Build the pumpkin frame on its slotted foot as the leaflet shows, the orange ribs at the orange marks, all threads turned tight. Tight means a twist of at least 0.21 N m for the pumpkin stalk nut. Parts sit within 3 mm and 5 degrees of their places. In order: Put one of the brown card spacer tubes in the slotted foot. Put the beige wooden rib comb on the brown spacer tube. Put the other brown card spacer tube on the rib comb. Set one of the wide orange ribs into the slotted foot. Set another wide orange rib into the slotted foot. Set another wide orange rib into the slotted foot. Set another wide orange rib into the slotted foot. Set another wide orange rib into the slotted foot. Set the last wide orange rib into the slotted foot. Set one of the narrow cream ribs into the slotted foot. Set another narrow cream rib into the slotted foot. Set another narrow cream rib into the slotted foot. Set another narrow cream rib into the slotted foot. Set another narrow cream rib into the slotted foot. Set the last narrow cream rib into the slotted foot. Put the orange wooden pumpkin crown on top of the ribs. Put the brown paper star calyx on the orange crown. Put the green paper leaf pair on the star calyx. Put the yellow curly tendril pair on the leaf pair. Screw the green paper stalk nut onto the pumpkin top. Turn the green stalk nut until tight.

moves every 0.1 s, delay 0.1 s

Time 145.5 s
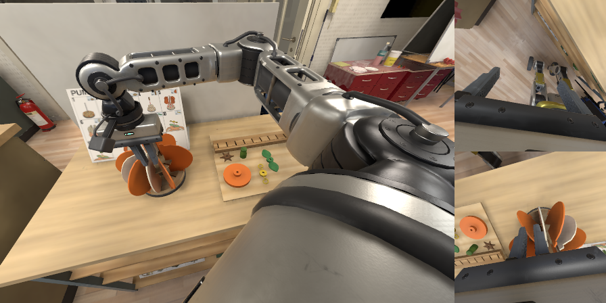C545 R448578318501600500403501477014e514524345 L413554225500600500567500574110e394519158 E452545

L500500499 B500500548
R499500499 B500500558
L500500499 B500500565
R499500500500499501500 B500500571
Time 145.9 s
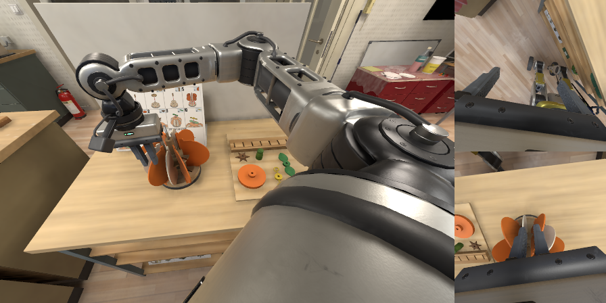C545 R448578318501600500403501477014e514524345 L413554225500600500567500574110e394519158 E452545

R500500500 B500500575
R500500500500500500500 B500500576
B500500575
B500500572
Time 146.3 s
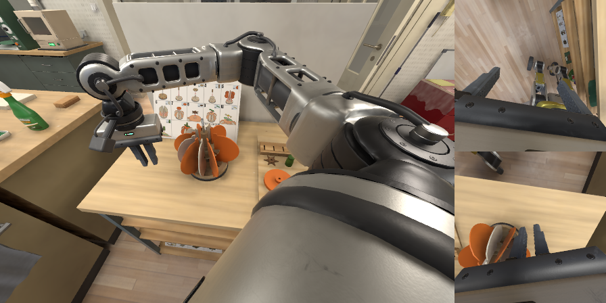C545 R447578318500600500403500477014e514524345 L413554225500600500567500574110e394519158 E452545

B500500566
B500500559
B500500550
R501500500 B500500539
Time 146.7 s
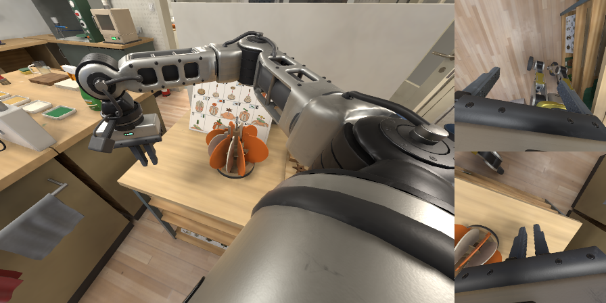C545 R447578318500600500403500477014e514524345 L413554225500600500567500574110e394519158 E452545

B500500527
R501500501 L500500501 B500500514
R501500501 B496500504
L500500501 B484500500
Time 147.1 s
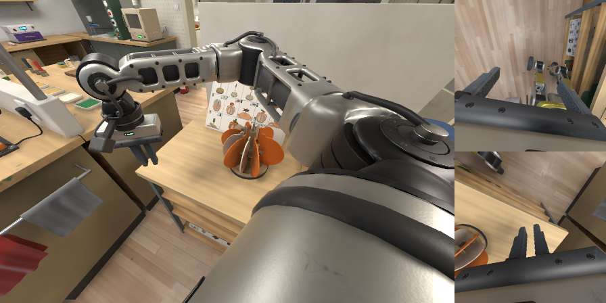C545 R448578318500600500403500477014e514524345 L413554225500600500567500574110e394519158 E452545

B469500500
B456500500
B448500501
B448500501
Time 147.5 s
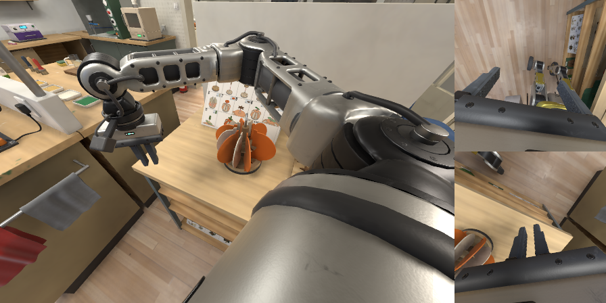C545 R448578318500600500403500477014e515524345 L413554225500600500567500574110e394519158 E452545

B455500501
B467500500
B483500500
B496500496
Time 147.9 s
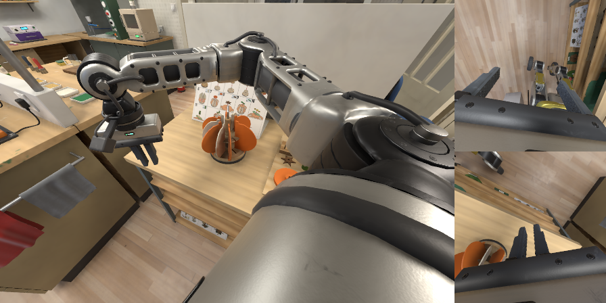C545 R448577318500600500403500477014e514524346 L412554225500600500567500574110e394519159 E452545

B502500485
B502500470
B500500456
R502500501 L501500501 B499500445
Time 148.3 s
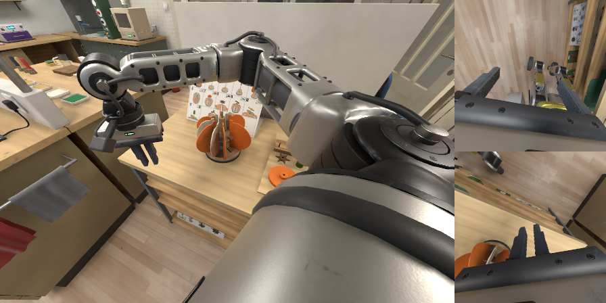C545 R448578318500600500403500477014e515524345 L413554225500600500567500574110e394519158 E452545

R501500501 B499500436
R500500500500501500500 L500500501 B500500430
R500500500 B500500428
B500500430
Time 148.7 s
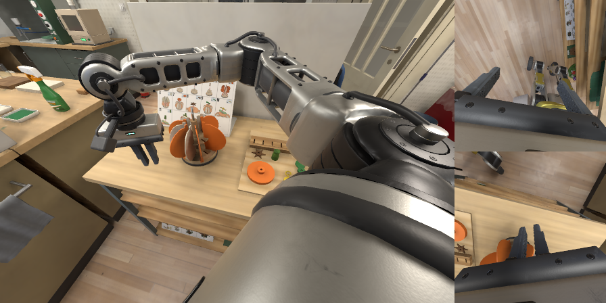C545 R448578318500600500403500478014e515524346 L413554225500600500567500574110e394519159 E452545

B500500435
B500500442
B500500452
B500500465
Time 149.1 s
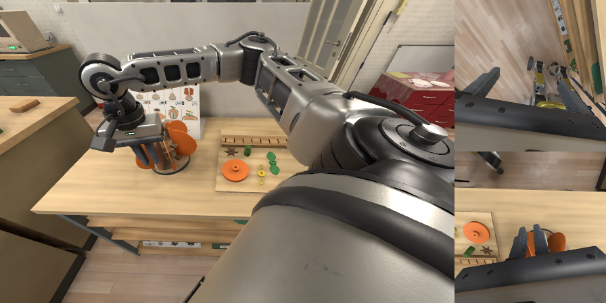C545 R448578318500600500403500478014e515524345 L413554225500600500567500574110e394519158 E452545

L500500499 B500500480
R499500499
R499500499500499500500
L500500499
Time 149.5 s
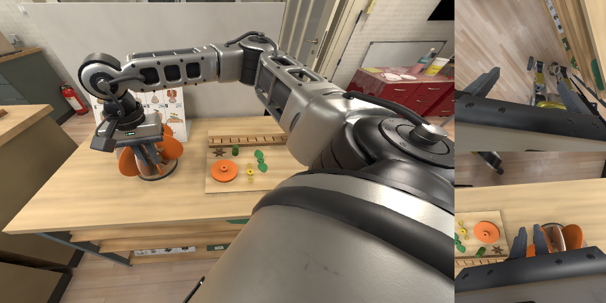C545 R448578318500600500403500478014e515524345 L413554225500600500567500574110e394519158 E452545

hold
hold
hold
R505494503
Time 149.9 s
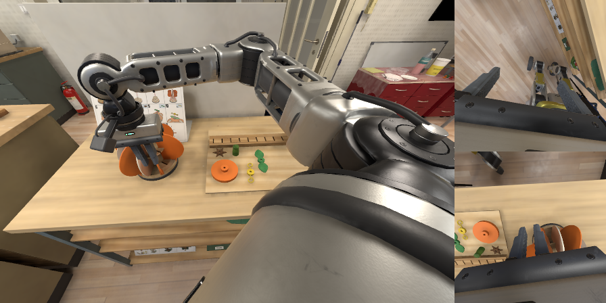C545 R448578318500600500403500477014e515524345 L413554225500600500567500574110e394519158 E452545

R513488508500501500500
R526488515500504500500
R539491522500508500500
R549495529500515500500
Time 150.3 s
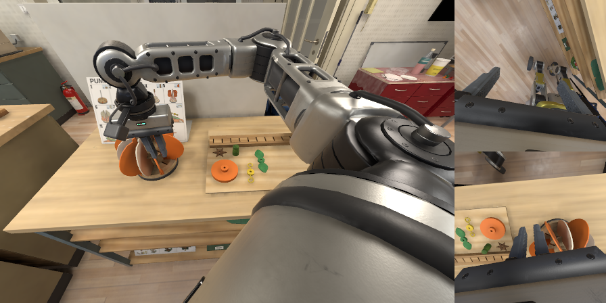C545 R456574323500600500402500481014e522523347 L413554225500600500567500574110e394519158 E452545

R554498532500524500500
R556501532500534500500
R556502532500541499500
R555503532500546499500
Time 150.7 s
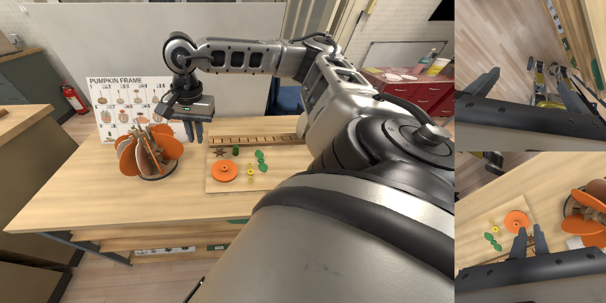C545 R480573337499600500403499522014e548525347 L413554225500600500567500574110e394519158 E452545

R554503532500549499510
R554502532500550500500
R554502532500550500500
R554502532500550500500
